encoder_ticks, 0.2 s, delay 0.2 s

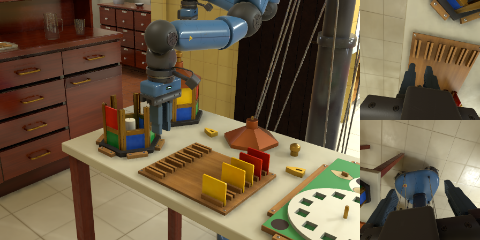R joints -17 7 107 0 -114 17, 449 -105 205, 0 0 -100, 0 -100 0, 94. L joints 64 21 75 0 -96 -87, 291 650 131, 1 0 -100, -40 -92 0, 20. Torso joints 830. Base. Camera -34 1514 526, 28 -88 -38, -95 -31 1
1858,2127,3271,2048,746,2238,94,2779,2284,2900,2052,961,1052,20,830,0,0,2048

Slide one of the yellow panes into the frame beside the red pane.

1858,2127,3271,2048,746,2238,94,2908,2311,2802,2049,1033,924,20,830,0,0,2048
